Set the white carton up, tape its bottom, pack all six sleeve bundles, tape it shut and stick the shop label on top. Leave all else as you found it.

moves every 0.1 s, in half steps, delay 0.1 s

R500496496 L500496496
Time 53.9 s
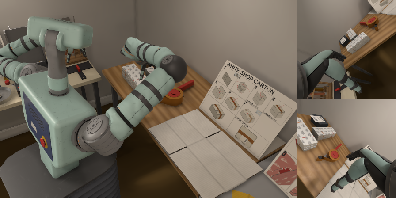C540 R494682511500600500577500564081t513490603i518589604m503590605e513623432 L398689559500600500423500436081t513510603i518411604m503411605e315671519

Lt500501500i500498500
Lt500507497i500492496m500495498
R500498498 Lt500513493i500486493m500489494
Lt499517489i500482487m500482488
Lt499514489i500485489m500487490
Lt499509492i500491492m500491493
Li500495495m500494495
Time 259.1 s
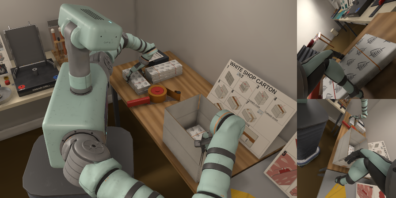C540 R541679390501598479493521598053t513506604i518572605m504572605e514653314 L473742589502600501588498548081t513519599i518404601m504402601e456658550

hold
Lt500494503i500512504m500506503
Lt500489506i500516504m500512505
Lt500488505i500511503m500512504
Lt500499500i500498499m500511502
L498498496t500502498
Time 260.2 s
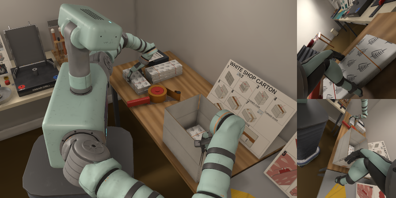C540 R541679390501598479493521598053t513506604i518572605m504572605e514653314 L473742589502600501588497548081t512514601i518414605m504416605e456658550

Li499520503m500508501
Li499521503
hold
Lm500508500
hold
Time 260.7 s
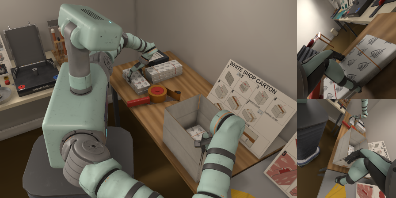C540 R542679390501598479493521598053t513506604i518572605m504572605e514653314 L473742589503600501588497548081t512510603i518414605m504416606e456658550

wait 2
L498498498
L498492498
L496480496
L499462492
L504444485t500478502i499522503m500509500
L512432468
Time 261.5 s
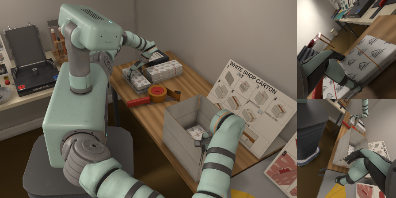C540 R542679390501598479493521598053t513506604i518572605m504572605e514653314 L474737588502600501588497548081t513509603i518414605m504416606e453651551

L524426447
L536424427
L544426412500498498500
L545428406
L547428404500500498500
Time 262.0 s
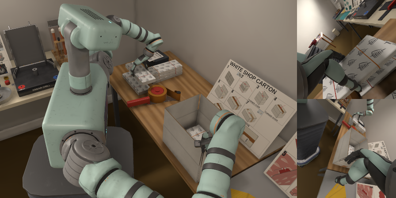C540 R541679390501598479493521598053t513506604i518572605m504572605e514653314 L482719573503600502588496548081t513509603i518414605m504416606e448637551

L549428404
L549428404498498498500
L549428404498498498500
L549428404t499479502i499523503
L549428404500500498500
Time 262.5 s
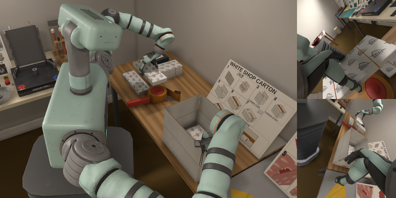C540 R541679390501598479493521598053t513506604i518572605m504572605e514653314 L496699544505600503588494548081t513509603i518414605m504416606e449630550

L547430404
L549438402
L550450397498498498500e568522492
L554468393500498496500
L556486391
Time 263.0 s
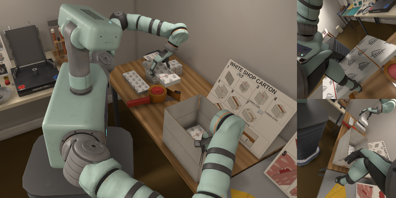C540 R541679390501598479493521598053t513506604i518572605m504572605e514653314 L510683518506600504587492548081t513510603i518415605m504416606e464636548

L557498389t498480502
L557506387500500498500
L557508385500500496500
L557508385
L555508385500498496500
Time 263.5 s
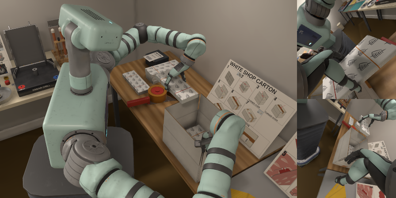C540 R542679390501598479493521598053t513506604i518572605m504572605e514653314 L527685488508600505587491548081t512510603i518415605m504416606e491647535

L555510385
L556510391500500496500
L552508397500500496500
L542506413
L529504436500500496500
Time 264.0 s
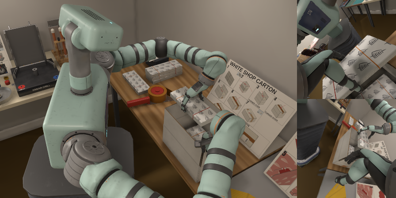C540 R542679390501598479493521598053t513506604i518572605m504572605e514653314 L542688459509599506587489549081t512509603i518415605m504416606e510651513

L516500464t499481502i499524503m501510501
L504498485
hold
hold
hold
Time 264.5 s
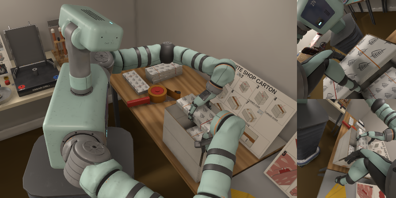C540 R541679390501598479493521598053t513506604i518572605m504572605e514653314 L545689452510599506587488549081t512510603i518415605m504416606e512651509

hold
hold
Lt499482502m500510500
L496498502
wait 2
L498496500
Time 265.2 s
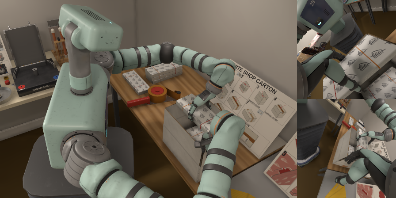C540 R542679390501598479493521598053t513506604i518572605m504572605e514653314 L545689452510599506587488549081t512510603i518415605m504416606e512652509

hold
hold
Le498480502
Le500466502
hold
hold
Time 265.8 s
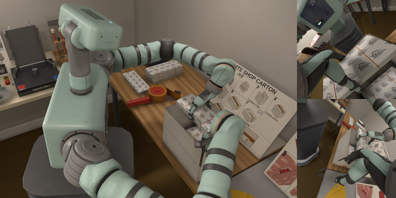C540 R541679390501598479493521598053t513506604i518572605m504572605e514653314 L545689452510599506587488549081t512510603i518415605m504417606e512647509

hold
L496522500
L492552499498500500500
L490586497498500502500
L489610495498500504500t500482502i498525503
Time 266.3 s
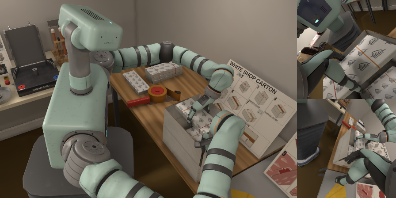C540 R541679390501598479493521598053t513506604i518572605m504572605e514653314 L544700452509599506587489549081t512510603i518415605m504417606e512654510

L487620495496500504500
L487620495
L487614495498500500500
L487600495498500500500
L489576495
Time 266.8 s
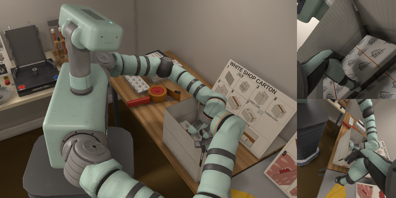C540 R542679390501598479493521598053t513506604i518572605m504572605e514653314 L542733450506600504587493549081t513510603i517415605m504417606e509672505

L492554497
L496534500
L498518500
hold
L498498500
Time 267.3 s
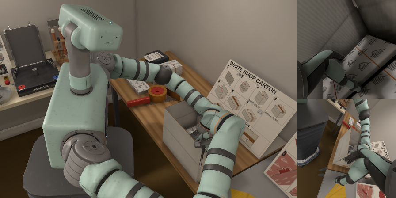C540 R542679390501598479493521598053t513506604i518572605m504572605e514653314 L541742450506600503587493549081t513510603i517415605m504417606e508677503

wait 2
Lt499491502i500513503m500504501
Lt501500500i500501500m500501500
Lt500501500i500499500m500499500
Lm500498500
Lt500499500i500499499m500497500
L498498502t500503499i500494498m500494499
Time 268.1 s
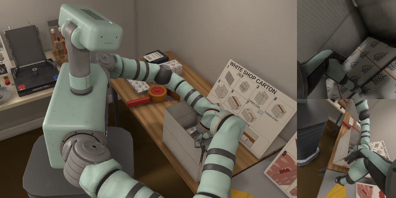C540 R542679390501598479493521598053t513506604i518572605m504572605e514653314 L541742450507600503587493549081t513512603i517414605m504416606e508677503

Lt500502499i500495498
Lt499500500m500496499
Lm500498499
L500496500m500498499
L500492502t500499500
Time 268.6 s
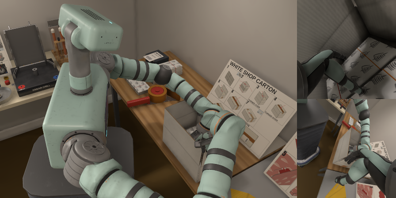C540 R542679390501598479493521598053t513506604i518572605m504572605e514653314 L541743450507600503587493549081t513513602i517409603m504410605e508676503

L500486502
L500470502t500499500
L502446502
L507420505
L513398509
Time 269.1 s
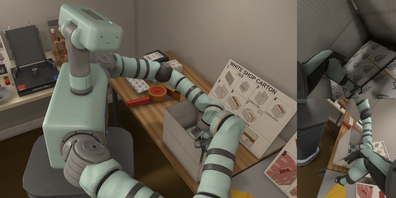C540 R542679390501598479493521598053t513506604i518572605m504572605e514653314 L542736450507600503587492549081t513512602i517409603m504409605e509673505

L515384510
L516378512502500500500
L516376512504500496500
L516378512503500494500e506434503
L503398526
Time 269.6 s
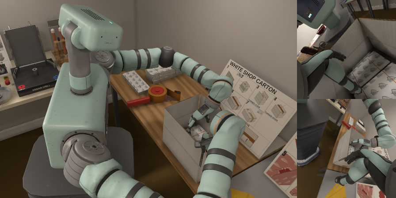C540 R542679390501598479493521598053t513506604i518572605m504572605e514653314 L547702454510599505587489549081t512512602i517409603m504409605e512651509

L485430548502500500500
L466462572
L449490595498500502500
L438504608498500504500
L435508612
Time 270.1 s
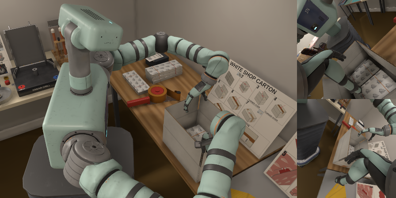C540 R542679389501598480493521598053t513506604i518572605m504572605e514653314 L540689472511599505586488549081t512512602i517409603m504409605e500644527

L434508610500500504500
L434508608
L434508608500502504500
L436508608498502504500
L436508608
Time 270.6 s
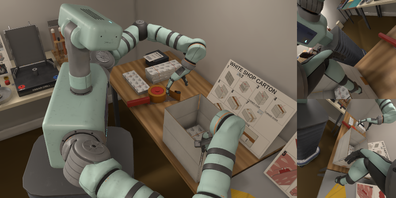C540 R541679390501598479493521598053t513506604i518572605m504572605e514653314 L524691499509599504587490549081t512512602i517409603m504409605e480640542

L434508608500500504500
L434508608
L436508608500500504500
L436508608
L436510608500502504500
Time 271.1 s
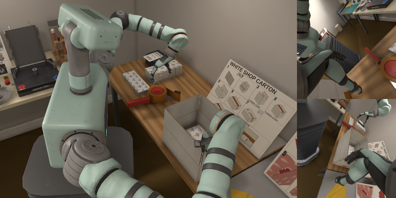C540 R541679390501598479493521598053t513506604i518572605m504572605e514653314 L507694529507600503587493549081t512512602i517409603m504409605e457632549

L439524602
L443542595
L444560593502500502500
L448572589
L449576584500502502500
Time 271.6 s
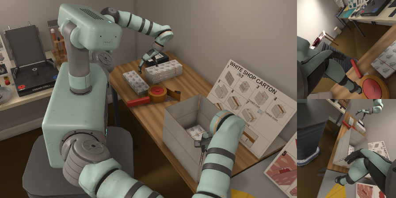C540 R541679390501598479493521598053t513506604i518572605m504572605e514653314 L490705559505600501587495548081t512512602i517409603m504409605e448630550

L447576585500502504500
L447578585
L447578585
L454568574
L464550555502500502500
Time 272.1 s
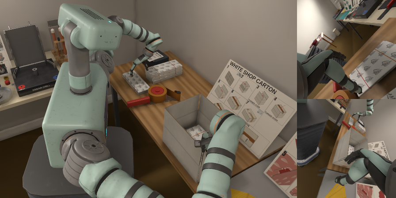C540 R542679390501598479493521598053t513506604i518572605m504572605e514653314 L477727582503600500588498548081t512512602i517409603m504409605e454644551

L474530533
L487512514
L494502503504502500500
hold
L498496498
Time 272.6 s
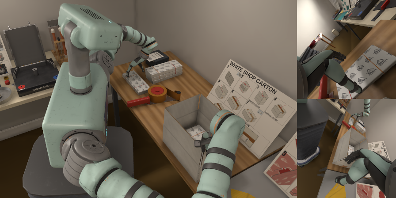C540 R541679390501598479493521598053t513506604i518572605m504572605e514653314 L473733589502600501588498548081t512512602i517409603m504409605e455649551

L500508498t500506497i500494497m500494497
L500530498500498500500i500494496m500494496
L498546498t500506497
L498556498
L500550498
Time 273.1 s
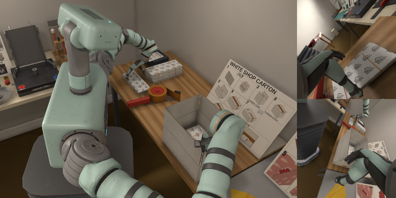C540 R542679390501598479493521598053t513506604i518572605m504572605e514653314 L473741589502600501587498549081t512518599i517404600m504403601e459657550

L498534498
L498518498
hold
hold
hold
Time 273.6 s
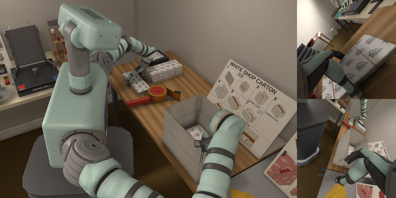C540 R541679390501598479493521598053t513506604i518572605m504572605e514653314 L473749589502600501587498549081t513519599i517403599m504403601e461663548

hold
hold
L500494496
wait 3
Lt500494503i500504502m500505503
Lt500488505i500509505m500511504
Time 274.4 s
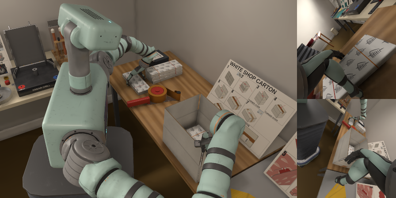C540 R541679390501598479493521598053t513506604i518572605m504572605e514653314 L474748588502600501587498549081t513518599i517404600m504403601e460662549

Li500510505m500511504
Lt500491503i500510504m500511502
Lt500504498i500498499m500507501
Lt500499500i500501500m500503501
Lt500485503i500507502m500505501
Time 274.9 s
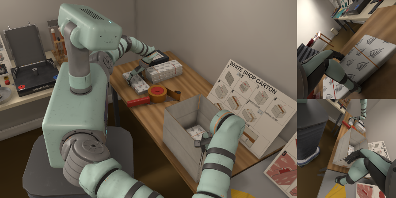C540 R541679390501598479493521598053t513506604i518572605m504572605e514653314 L473748588502600501587498549081t513513602i517410603m504415605e460662549

Lt501471504i500517504m500508501
Lt501470502i500517503m500510500
Lt501470503i500519504m500514500
Li499519504
Lm500514500
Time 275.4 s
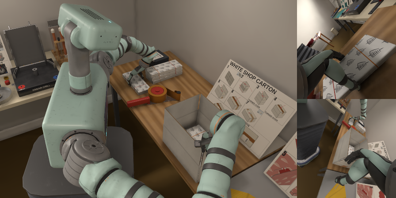C540 R541679390501598479493521598053t513506604i518572605m504572605e514653314 L474748588502600501587498549081t513508604i518413605m504415605e460662549

hold
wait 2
L498498498
L498492498
L498480498
L500458498
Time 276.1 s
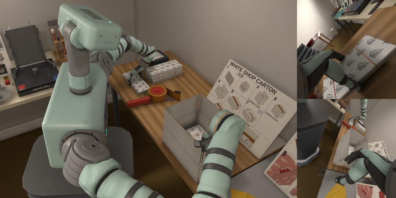C540 R542679390501598479493521598053t513506604i518572605m504572605e514653314 L473747589502600501587498548081t513510603i517414605m504416606e460660549

L504434496t501468502i500517503m500512499
L509414495
L520396496500498498500
L528386495
L534380494500500498500
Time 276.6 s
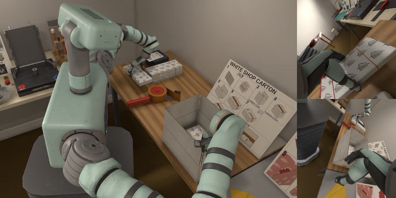C540 R541679390501598479493521598053t513506604i518572605m504572605e514653314 L476729588503600502587497549081t513508604i518414605m503415605e456646551

L536378494502500498500
L538376494
L539386485500500498500
L543406469500500496500
L548432446502498496500
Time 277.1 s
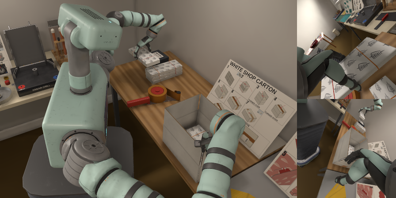C540 R541679390501598479493521598053t513506604i518572605m504572605e514653314 L488695586505600503587494548081t513508604i518413605m503415605e453631549

L553458421
L557478401500500498500
L558490391500500496500
L559494386500500496500
L559496384500500496500
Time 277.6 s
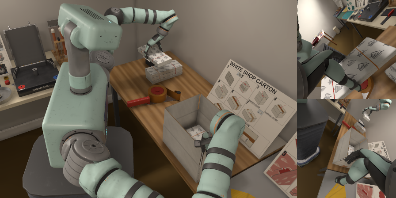C540 R542679390501598479493521598053t513506604i518572605m504572605e514653314 L503687562508600505587490549081t513508604i518413605m503415605e454629549

L561498384502500496500e546510495
L561498384500500496500
L559496384500500496500
L557496385500498496500
L555496383500498496500
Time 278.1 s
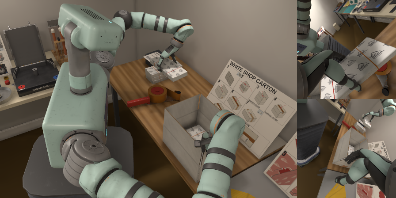C540 R542679390501598479493521598053t513506604i518572605m504572605e514653314 L518687535511599507587487548081t513508604i518413605m503415605e464632547

L550498379500500496500
L544498378500500496500
L540498375
L538498375500500496500
L538498375
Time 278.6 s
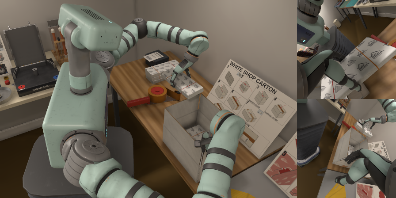C540 R542679390501598479493521598053t513506604i518572605m504572605e514653314 L533687499514599509586484548081t513508604i518413605m503415605e488641537

L538496375
L536498375498500496500
L534498379500500496500
L533498387
L527498404
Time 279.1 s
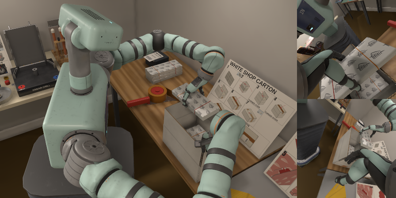C540 R542679390501598479493521598053t513506604i518572605m504572605e514652314 L544687466515598510586482548081t513508604i518413605m503415605e507645517

L518498429
L509498459i498518503m501513500
hold
L498498498500500498500
hold
